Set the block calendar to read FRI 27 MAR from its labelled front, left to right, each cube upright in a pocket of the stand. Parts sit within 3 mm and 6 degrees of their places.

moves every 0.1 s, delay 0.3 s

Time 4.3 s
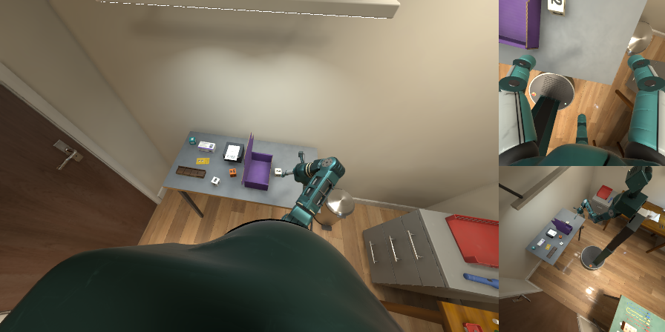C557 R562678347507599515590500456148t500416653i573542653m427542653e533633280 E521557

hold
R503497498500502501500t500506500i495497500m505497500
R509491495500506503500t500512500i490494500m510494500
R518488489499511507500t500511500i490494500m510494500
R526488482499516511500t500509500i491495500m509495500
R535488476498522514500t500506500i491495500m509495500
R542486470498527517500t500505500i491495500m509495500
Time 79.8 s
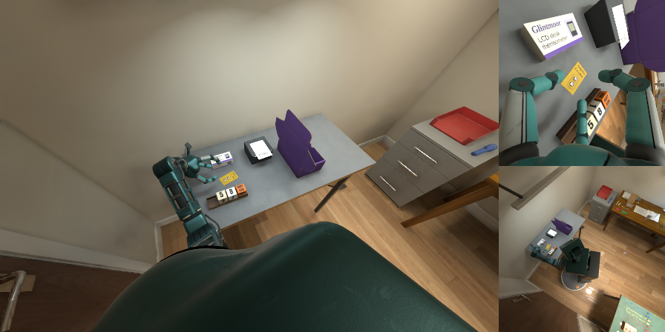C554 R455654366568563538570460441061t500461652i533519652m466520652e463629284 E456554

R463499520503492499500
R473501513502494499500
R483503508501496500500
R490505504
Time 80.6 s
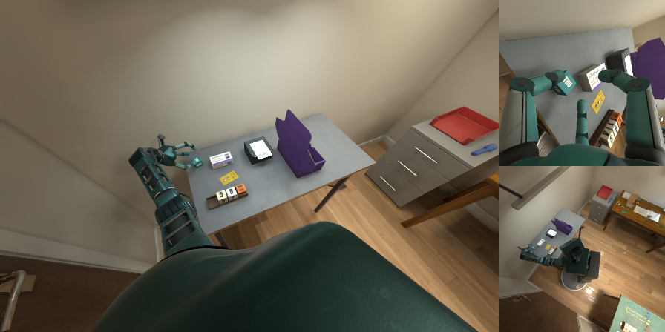C554 R429654383564557551577459451061t500461652i533519652m466520652e449613294 E456554

hold
R501505502
R502510505500500501500
R505514506
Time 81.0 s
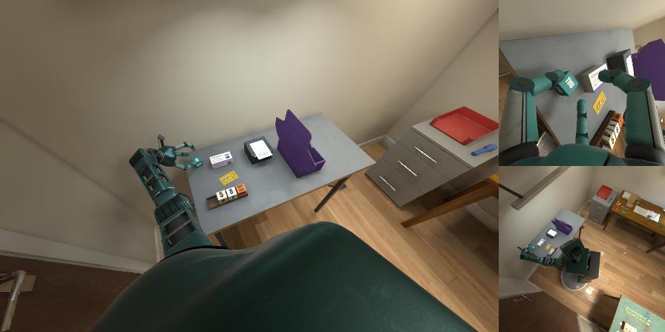C554 R429655383564557552577459451061t500461652i533519652m466520652e449614294 E456554

R506516506
R506516505
R505513505
R503509503
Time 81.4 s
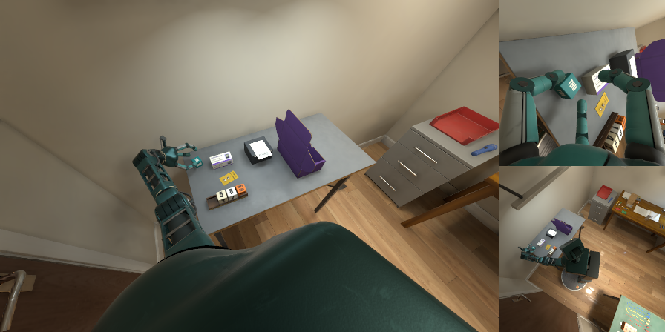C554 R431659385563558552577459451061t500461652i533519652m466520652e450613296 E456554

R502505502
hold
hold
R499500500
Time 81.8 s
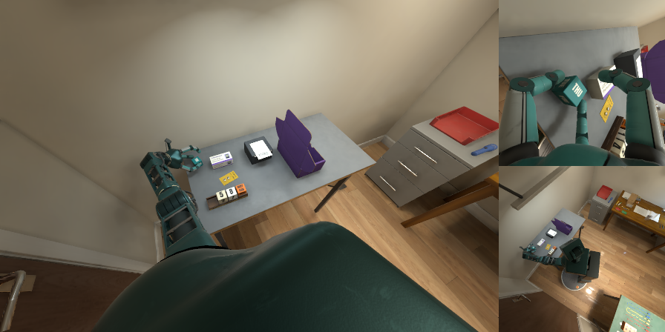C554 R432664386563558552577459451061t500461652i533519652m466520652e450611297 E456554

hold
hold
R500500500t500503500i498499500m502499500
Rt500508500i493496500m507496500
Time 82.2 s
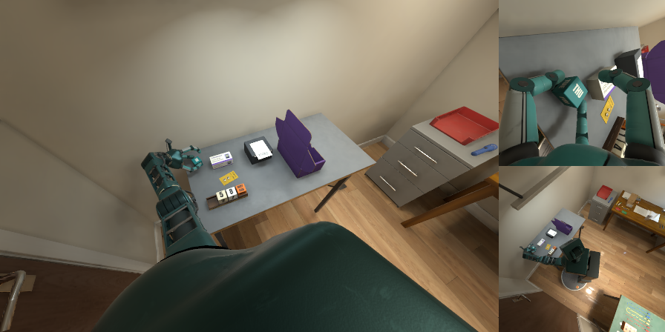C554 R433664387563558552577459451061t500461652i533519652m466520652e450611297 E456554

Rt500512500i490494500m510494500
Rt500512500i490494500m510494500
Rm507496500
Rt500504498i495497498m507496497
Rt500510495i490494494m516491492
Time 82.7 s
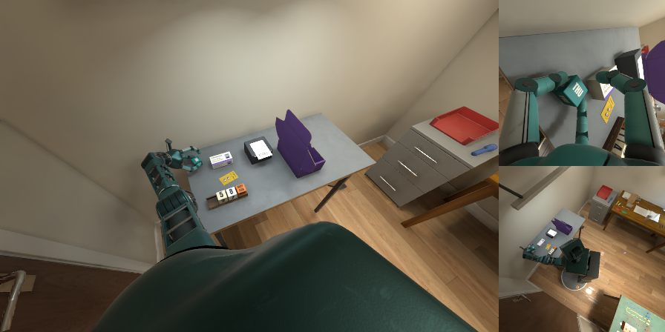C554 R433664387563558552577459451045t500470653i526515652m472516653e450611297 E456554

Rt500515493i485491491m521488489
R500499500i488493493m519489491
R500496500t500519493i491495496m521488491
R500492500i497498500
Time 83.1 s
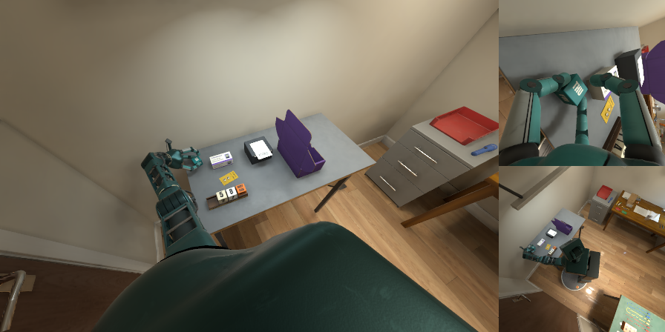C554 R433664387563558552577459451035t500470652i516509649m474515652e450611297 E456554

R500488500t500518493
R500485499500499500500
R501487497498495498500
R503491495496489496500
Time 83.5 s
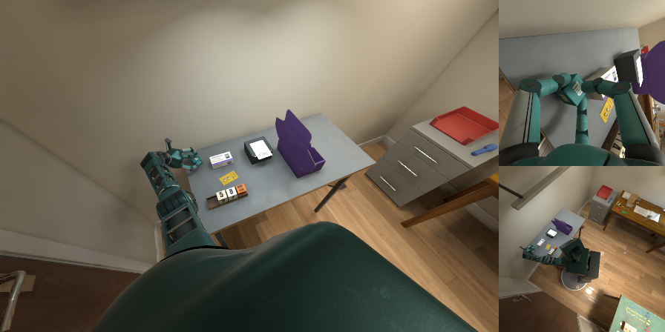C554 R433662387563558552577459451027t500472652i506504644m474515652e450612297 E456554

R504496493494481494500
R505500490492474493500
R507502488492470495500
R510502486494468497500
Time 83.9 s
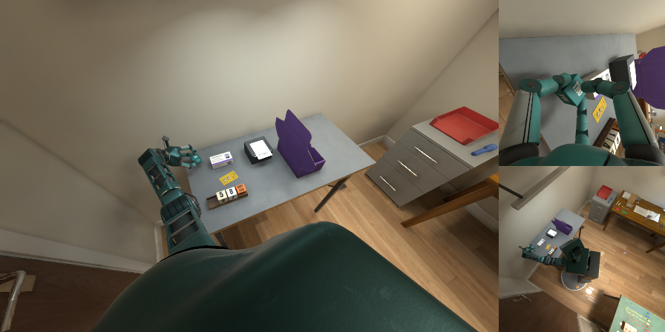C554 R433657385559558557581455462027t500472652i506504645m474515652e455619293 E456554

R514502482495467499500
R518501476496465501500
R522500469498463504500
R525500463500463507500
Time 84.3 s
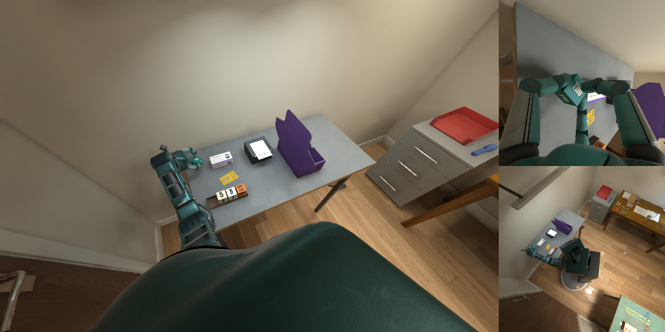C554 R435658380533561572585448504027t500472652i506504645m474515652e468631284 E456554

R523500462501468508500
R518501464502474508500
R511503473502482507500
R506505481502488506500
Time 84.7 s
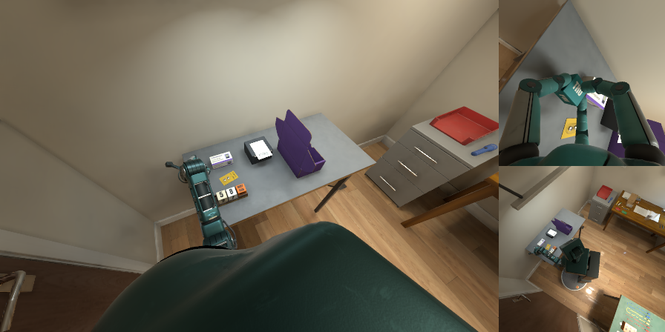C554 R443658366489563577574454548027t500472652i506504645m474515652e484641272 E456554

R503506490501494503500
R502505495501497501500
hold
hold
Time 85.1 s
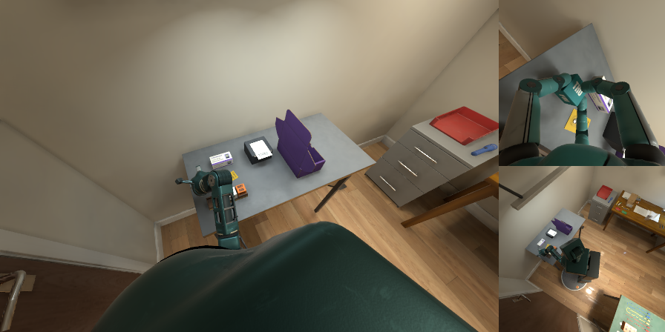C554 R447659356464558573565459564027t500472652i506504645m474515652e489643264 E456554

hold
R501505500499500500500
R502510501498500500500
R503511501
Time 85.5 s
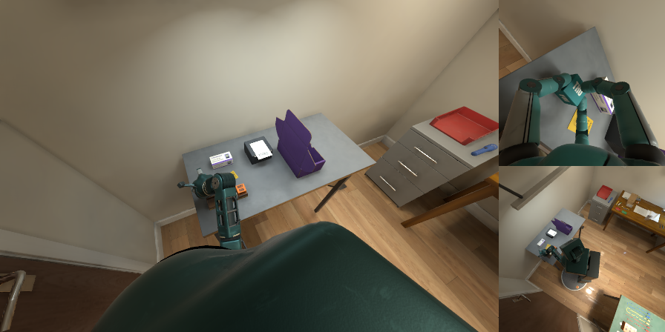C554 R447660355463557573564458565027t500472652i506504645m474515652e490643263 E456554

R502508501
R502506500499501500500
R501504500
hold
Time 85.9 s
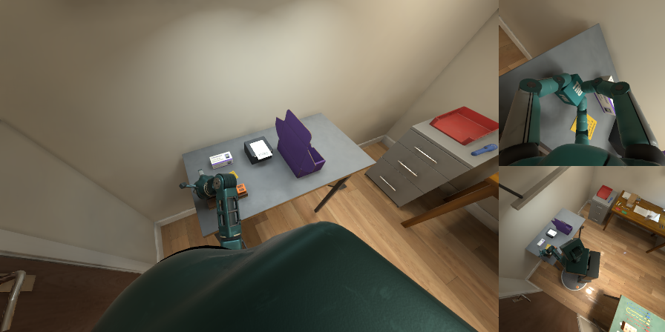C554 R448664355463558572564460566027t500472652i506504645m474515652e490644263 E456554

hold
Rt500513495m517491493
Rt500504499m506497498
Rt500499500m499500500
Rt500499500i501501500
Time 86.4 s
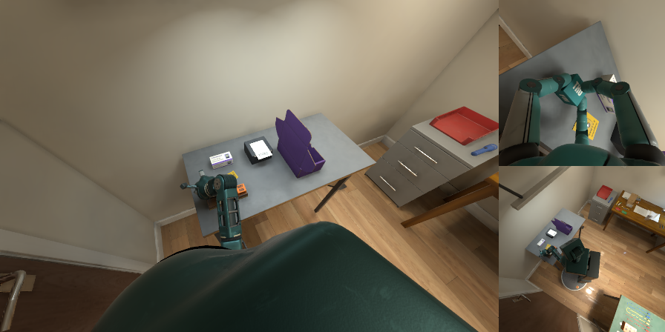C554 R448665355463559572564460565029t500470653i506504645m473515652e490644263 E456554

R500502500t500498500i502501501m499501500
Rt500498500i503502501m498501500
Rt500495500i509505503m495503500
Rt500490500i520512506m491505500
Rt500493500i521512506m494504500
Rt500497500i517510504m498501500
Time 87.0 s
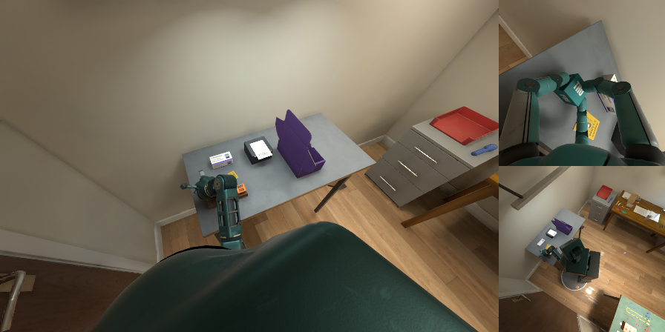C554 R448665355463559572564460566036t500467653i510506646m471517653e490644263 E456554

Ri510506502
hold
hold
hold
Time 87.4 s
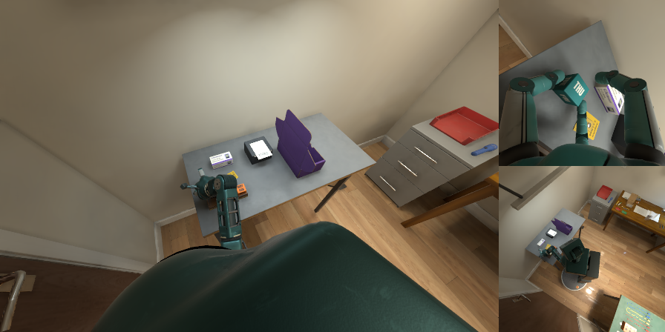C554 R448665355463559572564460566060t500460653i531518652m465520653e490644263 E456554

R500494500i501501500
R500489500
R500484501
R500483501500501499500
R499487501499506497500
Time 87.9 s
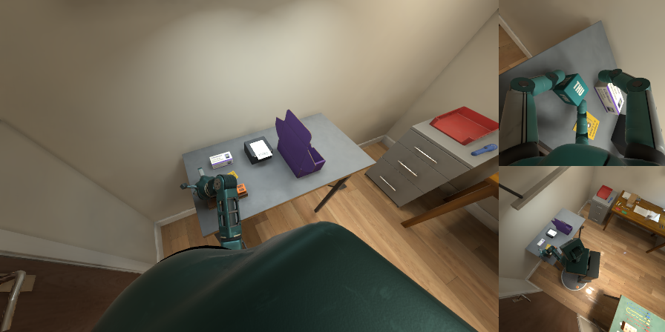C554 R448664355463559572564460566062t500461653i533519652m466520653e490643264 E456554

R497493500498513495500
R495496499498522494500
R494498498499529494500
R495498498500532496500
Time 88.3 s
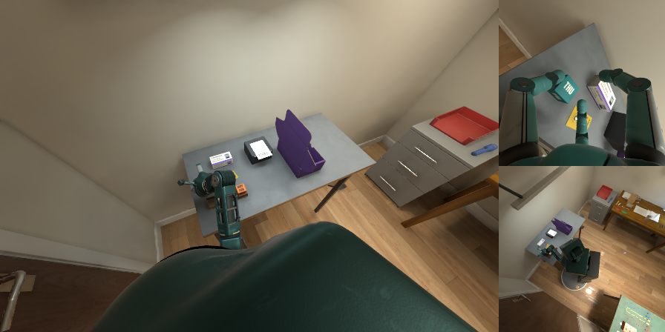C554 R448658356469561573567459562062t500461653i534520652m466520653e488643265 E456554

R496498499500532497500
R497499500501532499500
R496500500502532499500
R495499499502533500500
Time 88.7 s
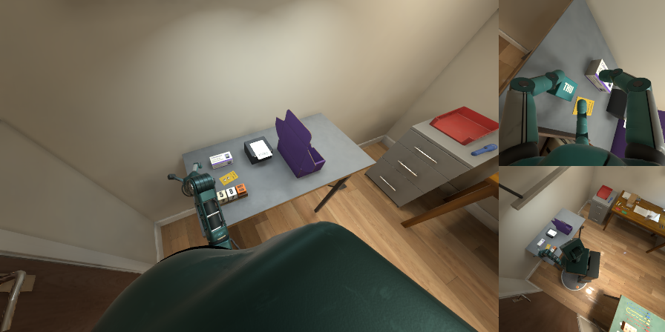C554 R447657355506563578583454531062t500461653i534520652m466520653e483643264 E456554

R495498499502533500500
R495496498503533501500
R495495498504533501500
R495494497505529501500
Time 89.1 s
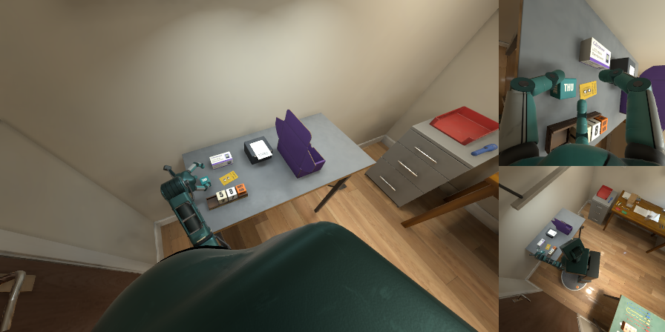C554 R446657355541561567588453489062t500461653i534520652m466520653e473640268 E456554

R495495496505524501500
R496497497504517501500
R498499498503512500500
R499501498502507500500
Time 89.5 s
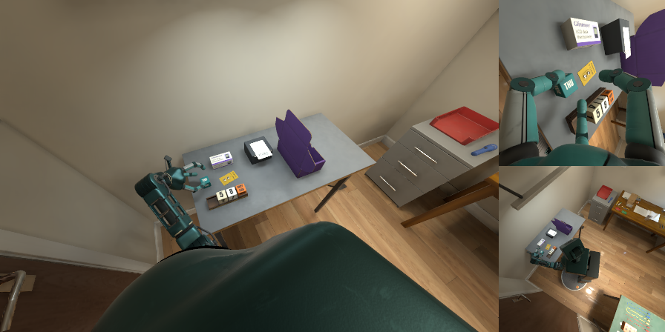C554 R445654353566558547574456450062t500461653i534520652m466520653e462634273 E456554

R499501499501503501500
hold
R500500500500500500500
hold
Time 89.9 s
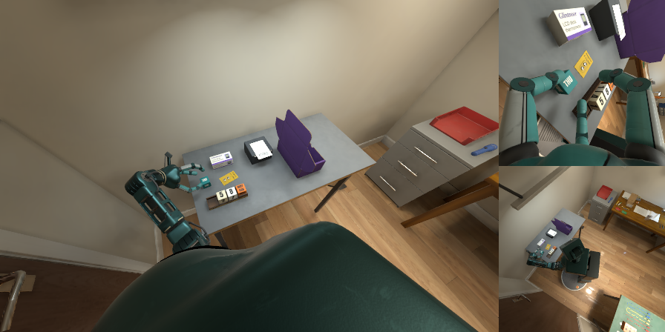C554 R444654352573557538565459437062t500461653i534520652m466520653e459632275 E456554

hold
R502506503500501500500
R505511507
R507515508500501500500
R507517506
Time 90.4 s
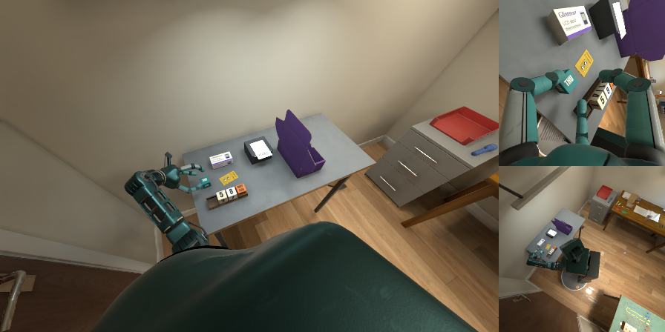C554 R444655353573557538565459436062t500461653i534520652m466520653e459632275 E456554

R507517504
R507513503
R504508502
R502505501
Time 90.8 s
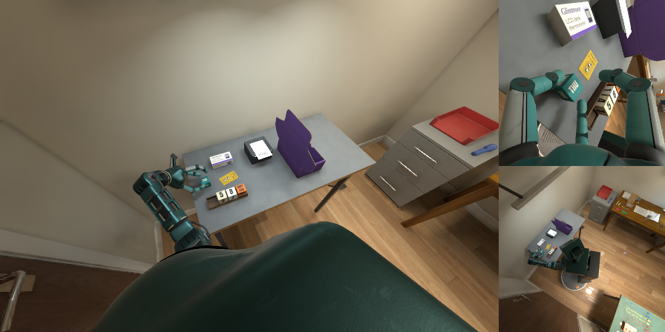C554 R447662355573557537564459436062t500461653i534520652m466520653e461633276 E456554

hold
hold
hold
R500500500t500506500i495497500m505497500
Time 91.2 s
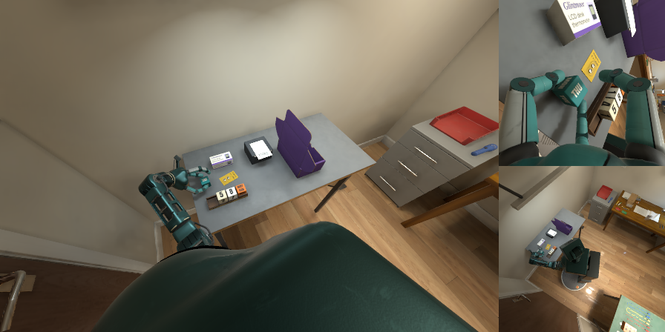C554 R448664356573557537564459436062t500461653i534520652m466520653e462633276 E456554

Rt500512500i491495500m510494500
Rt500513500i490494500m511494500
Rt500512500i490494500m511494500
Rt500503498i498499499m504497498
Rt500508496i492496496m513493494
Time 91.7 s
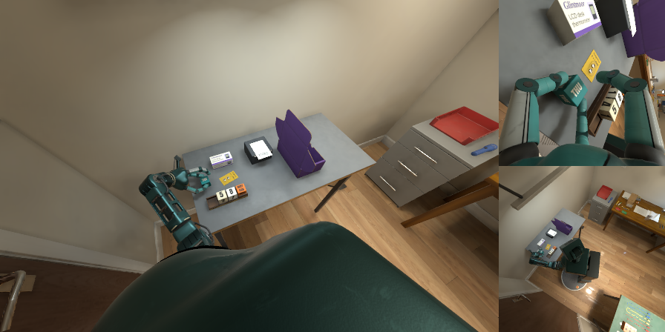C554 R448664356573557537565459436045t500470653i527515652m472516653e462634276 E456554

Rt500514493i487492492m520488489
Rt500517493i485491492m521488489
R500498500i490494495m520488490
R500494500i497498499m520489491
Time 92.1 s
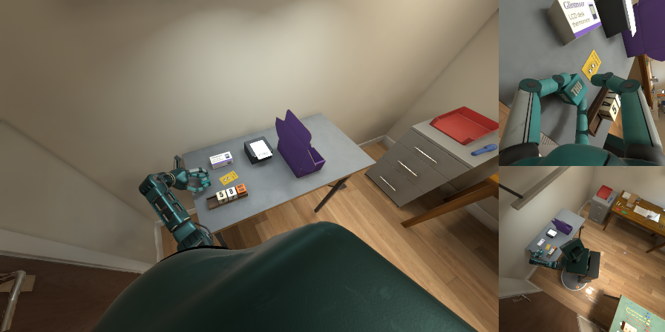C554 R448664356573557537565459436036t500471652i517510649m474515652e462633276 E456554

R500489500
R500486500
R502483495500501500500
R506481486500502499500
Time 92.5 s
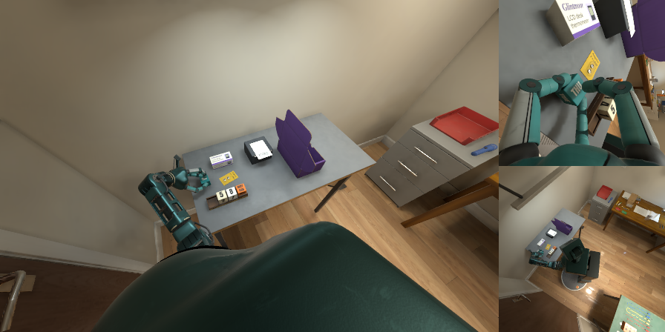C554 R448662356573557537565459436029t500471652i508505644m474515652e462633276 E456554

R511480473500503499500
R517480462501504499500
R520482459501505500500
R519486463500504500500
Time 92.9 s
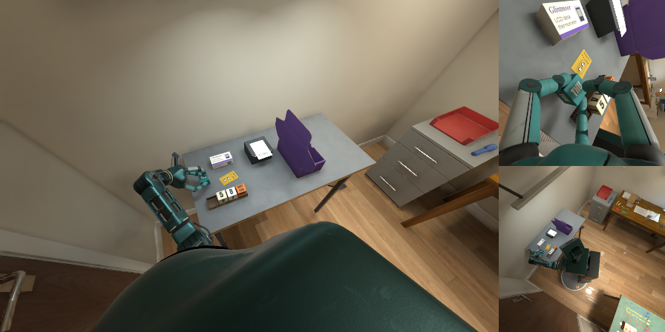C554 R451655350574557535563459434029t500471652i508505645m474515652e463635273 E456554

R515491471499504500500
R511497479
R507500487
R504502494500502499500
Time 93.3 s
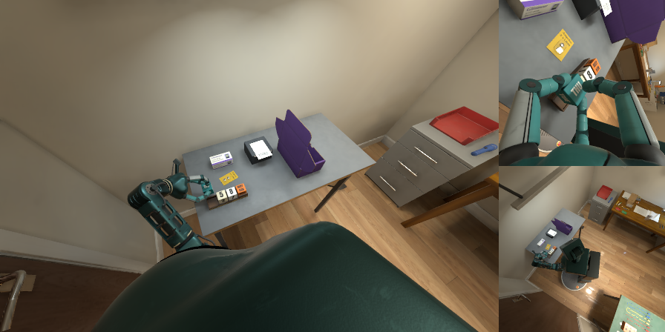C554 R458649335575557532560460431029t500471652i508505645m474515652e468639265 E456554

R502501498
hold
R500500500
hold
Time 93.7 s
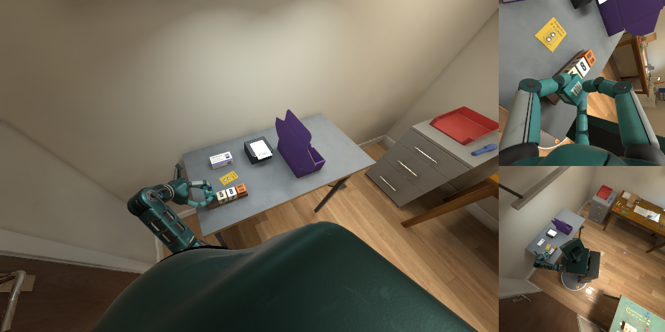C554 R460649331576557530558459430029t500471652i508505645m474515652e470640263 E456554

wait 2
R501503498500499502500
R501507496500498503500
R502512496500498502500
R501514497
R500515498
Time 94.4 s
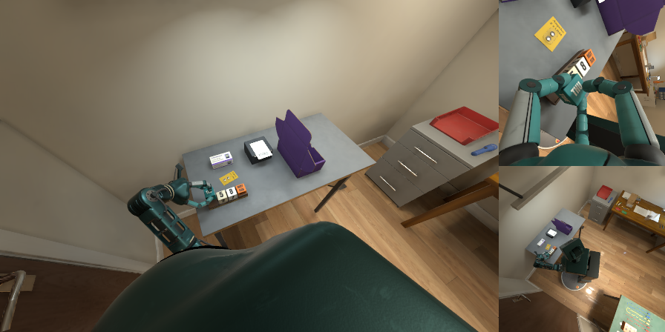C554 R461650331575558531559460430029t500471652i508505645m474515652e472641262 E456554

R500513499
R500508500
R500504500
R500502500
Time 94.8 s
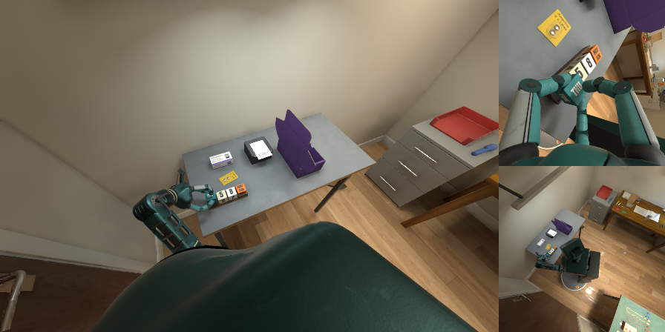C554 R461656330574559532561461431029t500471652i508505645m474515652e474642259 E456554

hold
hold
hold
R500502500
